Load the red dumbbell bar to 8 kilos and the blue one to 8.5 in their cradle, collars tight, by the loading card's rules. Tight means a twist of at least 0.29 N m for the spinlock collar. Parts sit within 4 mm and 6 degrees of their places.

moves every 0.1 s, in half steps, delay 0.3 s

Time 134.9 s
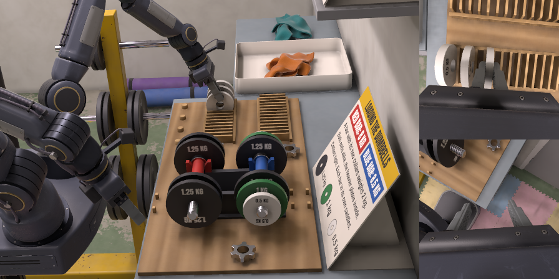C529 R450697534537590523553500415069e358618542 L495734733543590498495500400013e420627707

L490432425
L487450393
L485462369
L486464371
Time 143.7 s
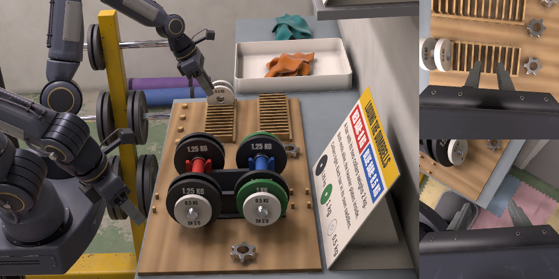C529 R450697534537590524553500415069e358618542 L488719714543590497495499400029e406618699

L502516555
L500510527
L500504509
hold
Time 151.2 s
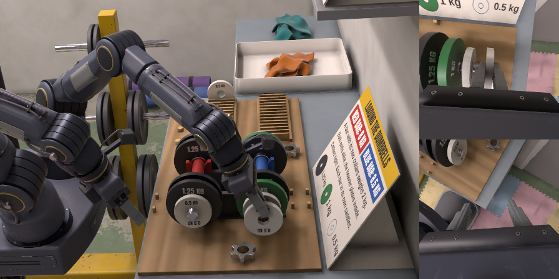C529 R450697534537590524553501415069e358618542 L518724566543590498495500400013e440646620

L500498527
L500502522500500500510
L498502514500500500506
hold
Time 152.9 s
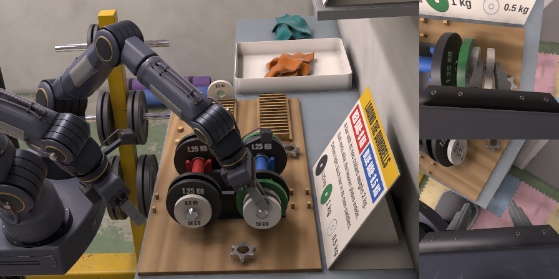C529 R450697534537590524553501415069e358618542 L518724573544590498495500400019e440642624

L497476504
L497450504
L498422505
L496414515500500500510
L490430552
L483466593
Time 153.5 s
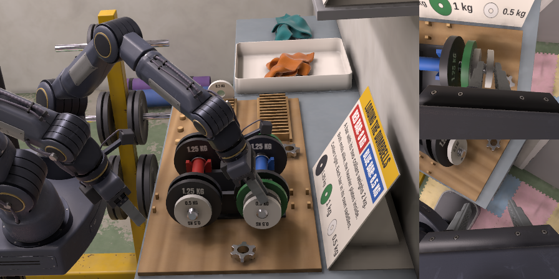C529 R450697534537590524553501415069e358618542 L518718573544590497495500400019e439640626

L480496623
L478516633
L479520635
L478516638
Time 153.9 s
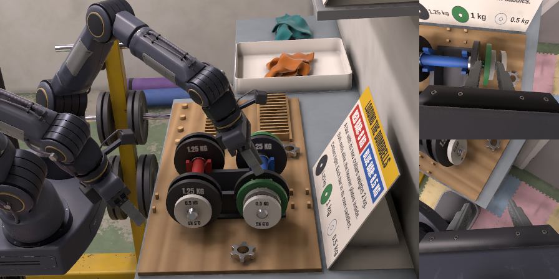C529 R450697534537590524553501415069e358618542 L516706586544590497495500400029e435632635

L477512636
L476512638
L477512640
L478514638
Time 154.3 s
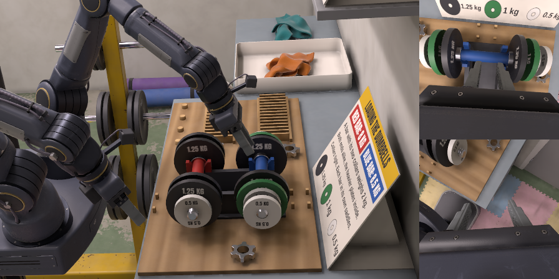C529 R450697534537590524553501415069e358618542 L512709613544590497495499400029e430622652

L479514635
L477514636
L477514636
L479516635
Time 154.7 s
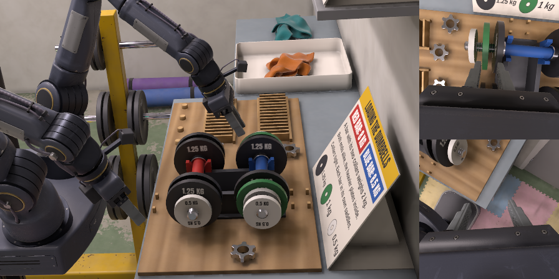C529 R450697534537590524553501415069e358618542 L508712641544590497495499400029e423618669

L478516638
L477514634
L478514633
L479516635
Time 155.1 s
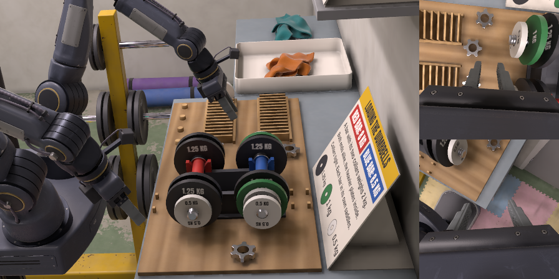C529 R450697534537590524553501415069e358618542 L504714665544590497495499400029e417617684

L480516637
L477514636502500499500
L477514636
L477514636
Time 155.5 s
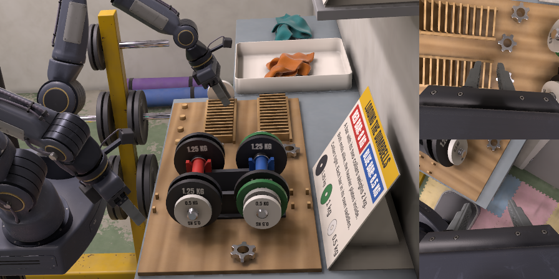C529 R450697534537590524553500415069e358618542 L499717696544590497495499400029e412618694

L479516635
L478516633
L479514626
L480514614
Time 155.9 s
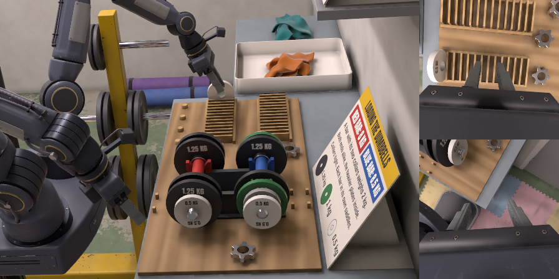C529 R450697534537590524553500415069e358618542 L495720724544590497495500400029e411621702

L485516583
L490518552
L494512525
hold
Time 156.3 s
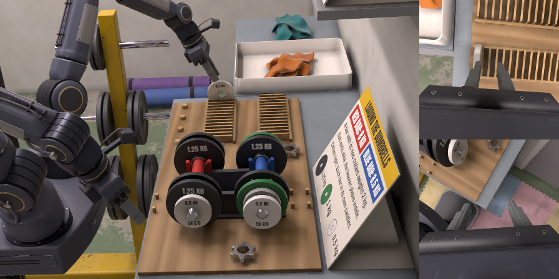C529 R450697534537590523553500415069e358618542 L491723749544590497495499400029e413627710

hold
hold
hold
hold
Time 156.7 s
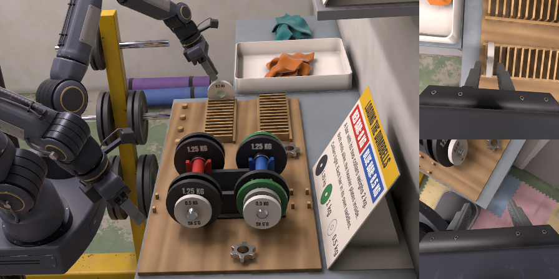C529 R450697534537590523553500415069e358618542 L491724754544590497495500400029e415629713

L498500496
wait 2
L499502498
hold
L501504497
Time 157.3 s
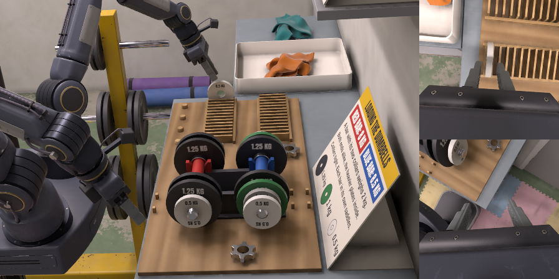C529 R450697534537590523553500415069e358618542 L491724753544590498495500400029e415629713

L510520497
L518538496
L522546496
L519542497
L513526498
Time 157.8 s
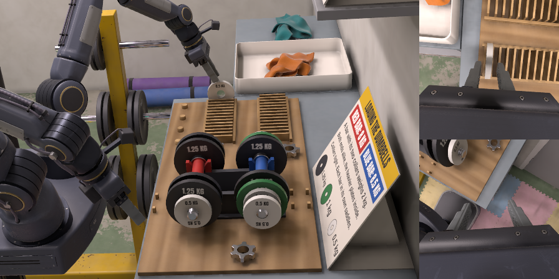C529 R450697534537590523553500415069e358618542 L492727753544590498495500400029e416630714

hold
hold
L497500499501500502478
hold
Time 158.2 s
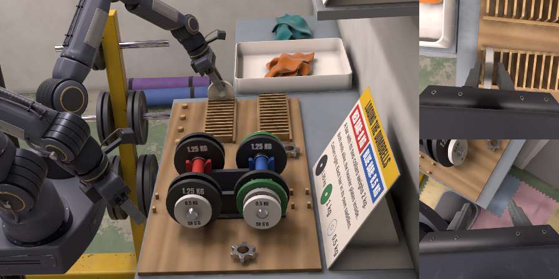C529 R450697534537590523553500415069e358618542 L496734753544590498495500400029e421634716

hold
hold
hold
hold
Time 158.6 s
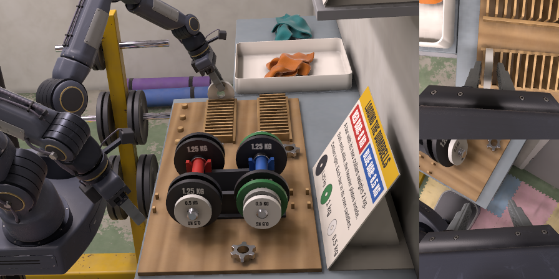C529 R450697534537590523553500415069e358618542 L496734752543590498495500400029e421634716

hold
hold
L497466499
L498434496
L506414479
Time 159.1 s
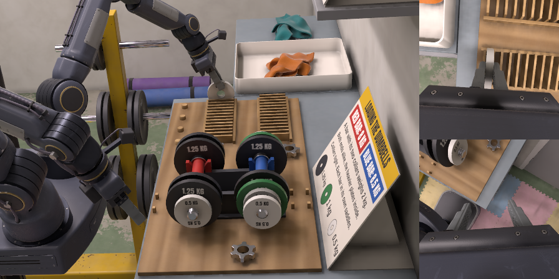C529 R450697534537590523553500415069e358618542 L496734753543590498495500400013e421634716

L511424454
L523454420
L531482387
L538500368
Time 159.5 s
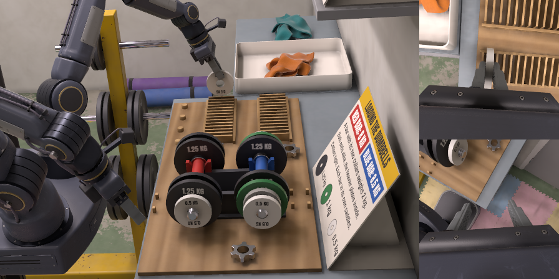C529 R450697534537590523553500415069e358618542 L496722750543590498495500400013e418630712

L537500371499500498500
L536500369
L534502370
L534502370
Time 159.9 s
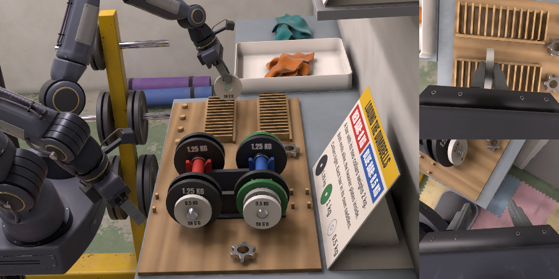C529 R450697534537590523553500415069e358618542 L503718728543590498495500400013e417625704

L538502368
L537502371
L536502369
L535502371
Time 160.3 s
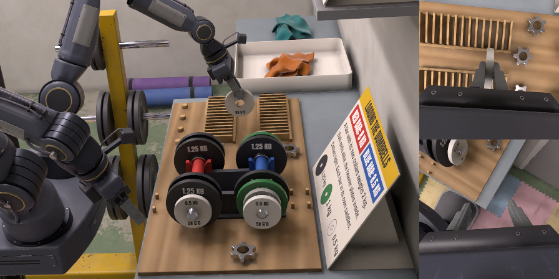C529 R450697534537590523553500415069e358618542 L511719701543590498495500400013e421622696

L532502380
L525506392
L517510416
L508516434
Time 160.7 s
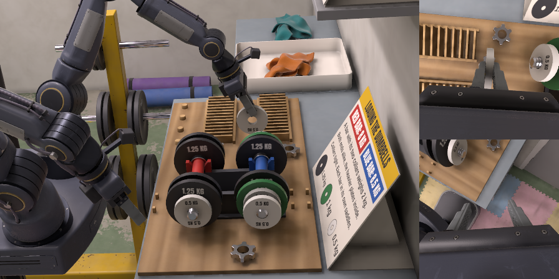C529 R450697534537590523553500415069e358618542 L518720678543590498495500400013e429622684

L502518454
L498512477
L498504492
hold
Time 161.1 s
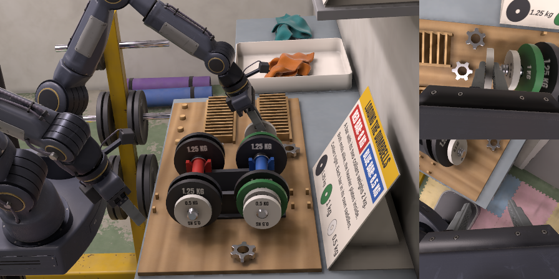C529 R450697534537590523553500415069e358618542 L522723658543590498495500400013e435624672

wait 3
L496498502
hold
L497498504
hold
hold
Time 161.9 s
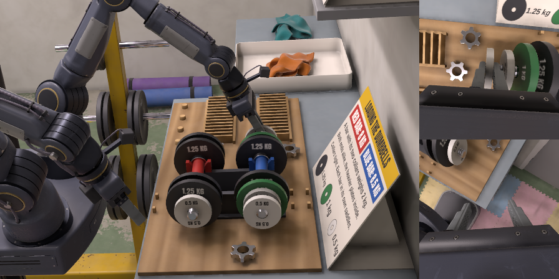C529 R450697534537590523553500415069e358618542 L522724656543590498495500400013e436625670

hold
L497496495
L497496488
L496496482
L495498480
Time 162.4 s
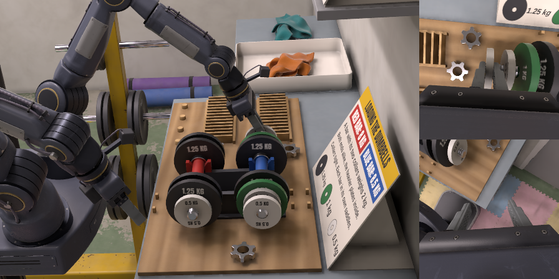C529 R450697534537590523553500415069e358618542 L522724656543590498495500400013e436625670

L496500478
L497502475500500500510
L497502484500500500506
hold
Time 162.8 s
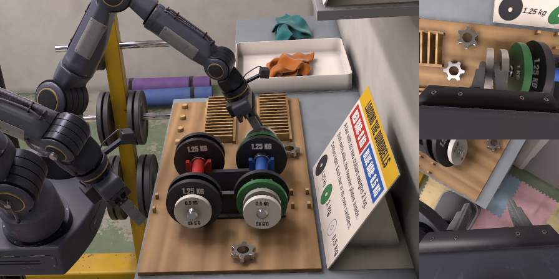C529 R450697534537590523553500415069e358618542 L522724653543590498495500400013e436624668

hold
hold
hold
hold
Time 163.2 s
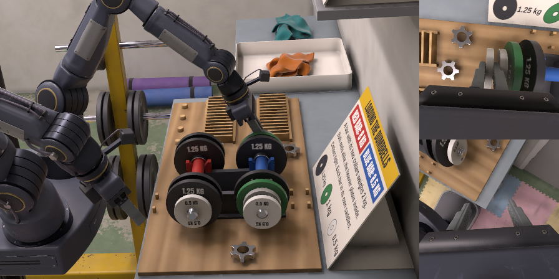C529 R450697534537590523553500415069e358618542 L522724650543590498495500400019e436625666

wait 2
R504504522500510504500 L498480501
R510508548500522509500 L497452504500500500540
R519512580499534516500 L498422510498500501540
R524512599498542519500 L496414524499496507540
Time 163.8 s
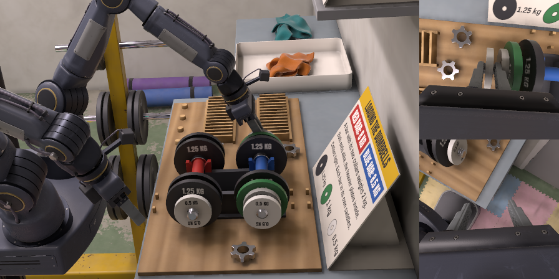C529 R450697534537590523553500415069e358618542 L522724650543590498495500400019e436625666

R528514616500550522500 L497444562498490519540
R528516622500554522500 L493486599499484530540
R529518624502554523500 L492518624498478537540
R528516622502552521500 L492526624498478537540
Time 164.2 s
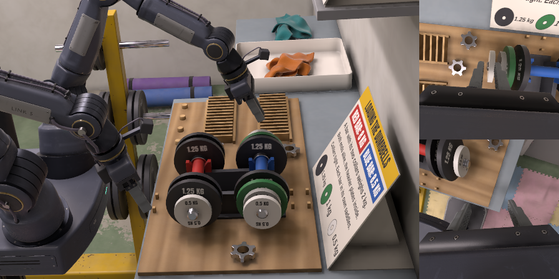C529 R454699551531594514529504404069e362617542 L522708653541591498497499400019e430621670

R528516626502556521500 L492528629496478533500
R529514628502556521500 L492528629496478529500e547540528
R529516633502558521500 L492528633498476523500
R531516632503558519500 L495526631500476518500
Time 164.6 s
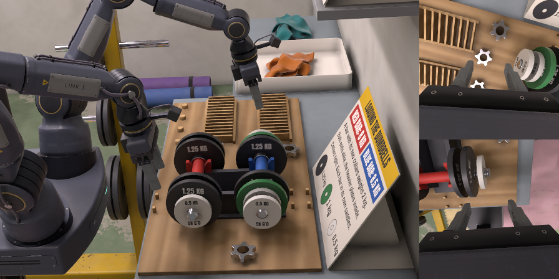C529 R461702576518598504491506401069e384615537 L520711677517599501512499401065e436625677

R530516630503556514500 L497526631499476512500
R530514630503556510500 L497526631498478505500
R532516629501556506500 L498524623501478502500
R533516631502558504500 L500522614502480499500
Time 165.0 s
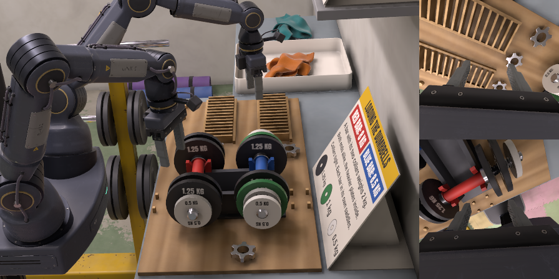C529 R467705602505600500452502412069e414619544 L520716704501600500528500404069e445634684

R536516632503558501500 L500518587502484499500
R535514626502556499500 L498512559500488500500
R534514628502556499500 L498506532
R536514627502556499500
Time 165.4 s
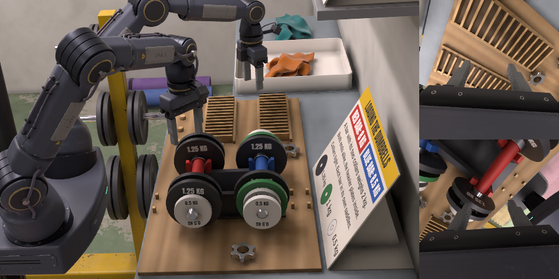C529 R474708630500600499422499438069e432626565 L520721729500600500542500409069e450644695

R535516626502556499500
R533516617501552497500 L496500497502500499500
R530532601501544497500
R524560582503536496500
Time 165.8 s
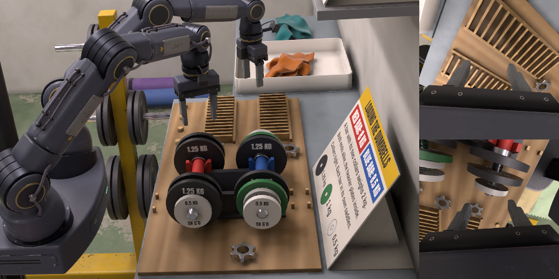C529 R482711657499600500404499473069e439635589 L520722735500600499545500411069e452649699

R517588552502526499500
R508598521e517554521
R503592501e519534502
R500572496e514522497
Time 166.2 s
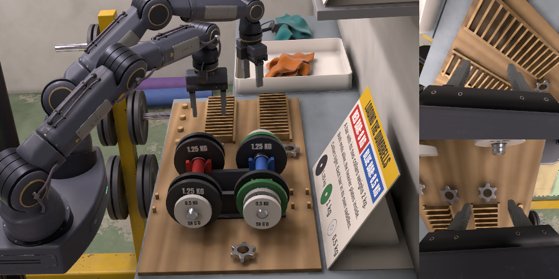C529 R487720677500600500400500502069e441653612 L520722735500600500545500411069e452648698

R498544496
L497500499
R499504498
hold
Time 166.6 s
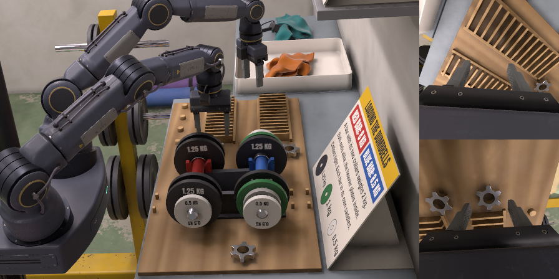C529 R488736678499600500400499505069e444661615 L520722735500600500545500411069e452648698

hold
hold
R498498496
R497498495 L497500495
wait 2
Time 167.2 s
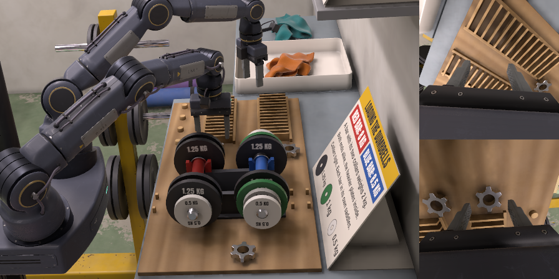C529 R488737678500600500400500505069e444662615 L520722735500600500545500411069e452648698

R498502496
hold
R498504496502502499500
R499516498501508497500
R499530498499512498500
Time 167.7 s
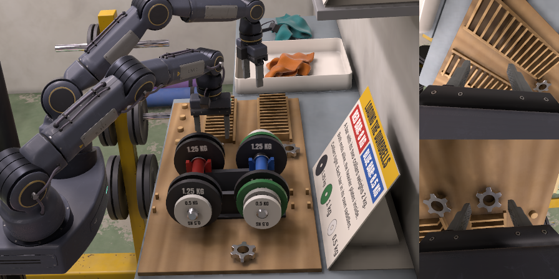C529 R488737678500600500400500505069e444662615 L520722735500600500545500411069e452648698

R497542499500512500500
R499546498500510500500
R499542498
R499530498
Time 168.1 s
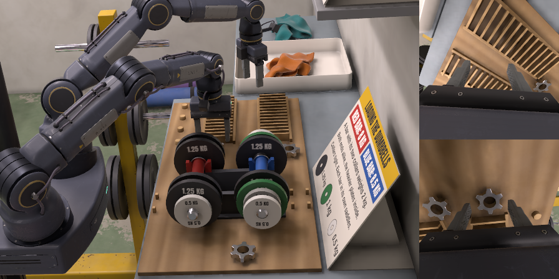C529 R488739678501600500400501508069e445662615 L520722735500600500545500411069e452648698

R497518499
hold
hold
R499500498500500500476
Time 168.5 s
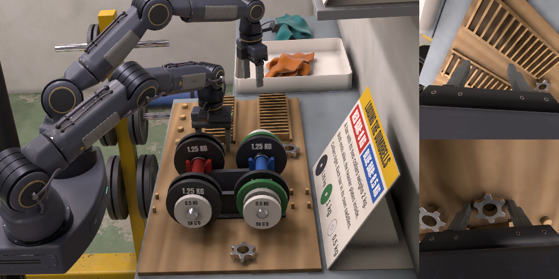C529 R488748678500600500401500514069e445666616 L520722735500600500545500411069e452648698

hold
hold
R496500497
hold
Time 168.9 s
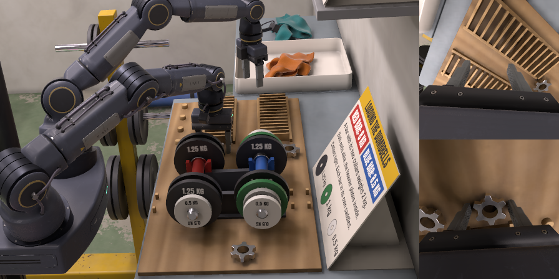C529 R488749678500600500401500514069e445667616 L520722735500600500545500411069e452648698

hold
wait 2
R496468497
R496434497
R499406498 L496498497
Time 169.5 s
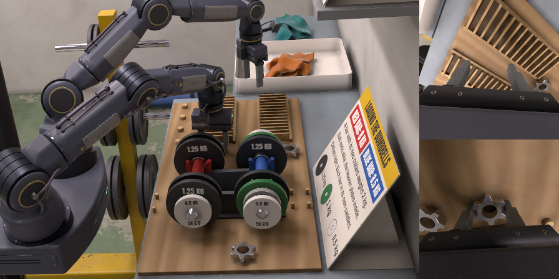C529 R488749678500600500401500514053e445667616 L520722735500600500545500411069e452648698

R496402497 L497498495
R497394495502500499500 L496498478
R495392485504498498500 L496498455
R494402461506496499500 L495494427
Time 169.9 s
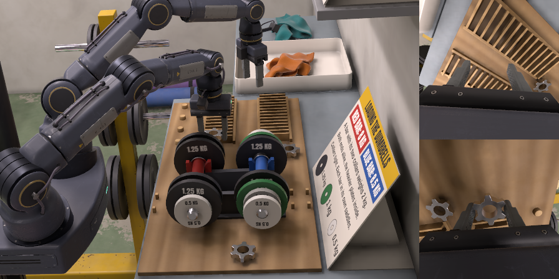C529 R488735678500600500401500514053e444662615 L520722735500600500545500411069e452648698

R492414437511494499500e496422419 L495492404
R490428416517492498500 L493492385
R487440406521490498500 L493496377
R486454404528490498500 L493504377
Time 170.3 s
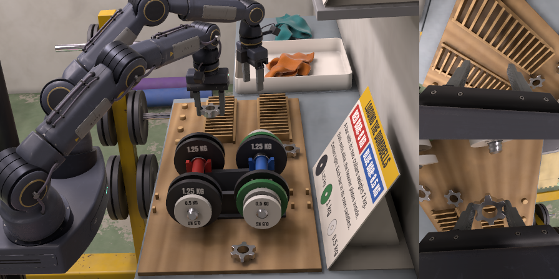C529 R488715673501600503401501512053e441651610 L520721724500600500545500411069e450644694

R487464402533488495500 L493512377
R488476399541486493500 L494520378
R487484397547484491500 L494530383
R487490395551484491500e463490338 L494552410
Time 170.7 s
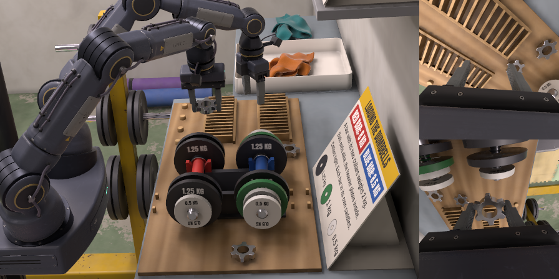C529 R486703654503598520400502505053e438633585 L519721700500600500545500411069e447636684

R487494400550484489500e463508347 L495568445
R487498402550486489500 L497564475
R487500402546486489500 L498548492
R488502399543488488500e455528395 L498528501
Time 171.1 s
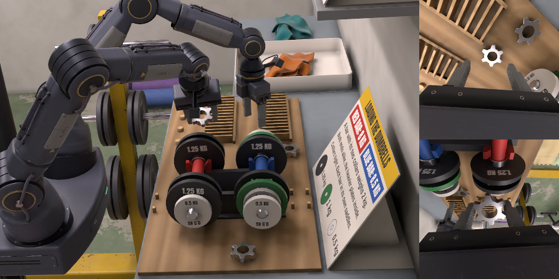C529 R484700636505588548400507497053e431626552 L518727680500600501545501411069e448635674

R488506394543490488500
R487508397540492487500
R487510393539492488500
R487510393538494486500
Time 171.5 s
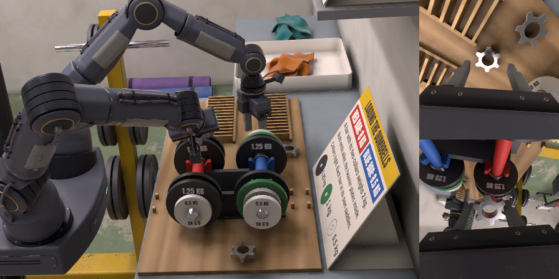C529 R482700615506567574402518492053e422631526 L518737677500600500545501411069e451638673

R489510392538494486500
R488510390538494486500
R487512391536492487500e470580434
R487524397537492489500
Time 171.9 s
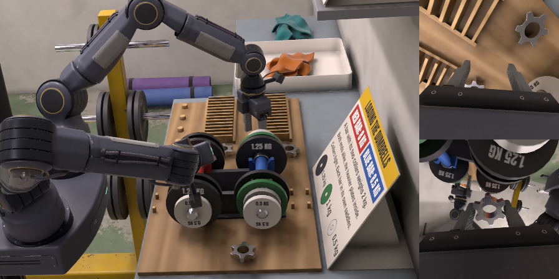C529 R479701594507544589404529493053e414641508 L518738677500600500545500411069e451638673

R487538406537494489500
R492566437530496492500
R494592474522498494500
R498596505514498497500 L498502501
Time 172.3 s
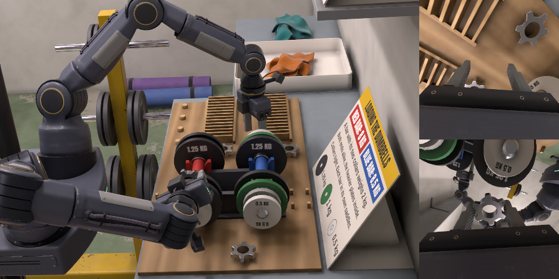C529 R477705570506516599408540499053e407657494 L518737677500600500545500411069e451638673

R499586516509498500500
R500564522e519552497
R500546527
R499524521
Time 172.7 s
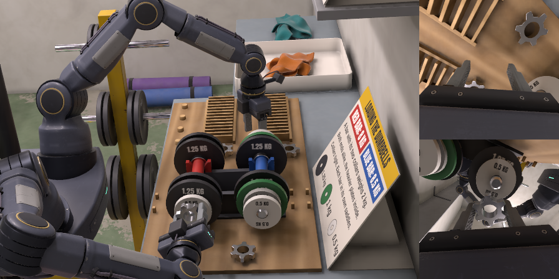C529 R476721564505500600410543505053e409678487 L518738677500600500545500411069e451638673

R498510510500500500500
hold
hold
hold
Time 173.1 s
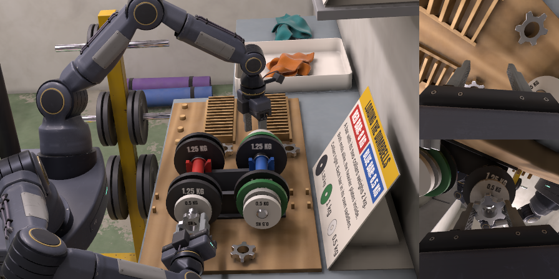C529 R476729568505500600410543504053e412687487 L518737677500600500545500411069e451638673

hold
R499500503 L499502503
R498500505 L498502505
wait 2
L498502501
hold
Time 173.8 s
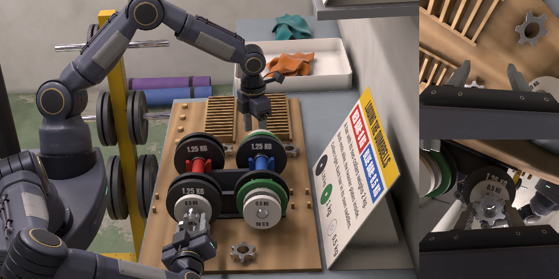C529 R477730569505500600410543504053e413687487 L518738677500600500545500411069e451638673

L498492501
L498468501
L489442501
L467422496
L436428491499498498500
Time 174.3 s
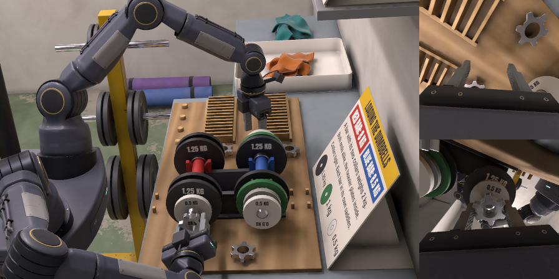C529 R477730569505500600410543504053e413687487 L518737677500600500545500411069e451638673

R498500501 L402466486498496501500
L393512486498496501500
L419558489
L454578493500498500500
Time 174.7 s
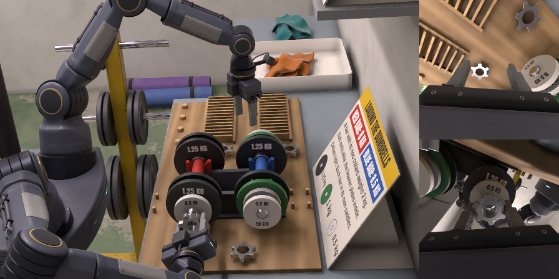C529 R477730569505500600410543504053e413687487 L509722676501600500546500411069e442629674

L481572498
L493550499
L496522502
hold
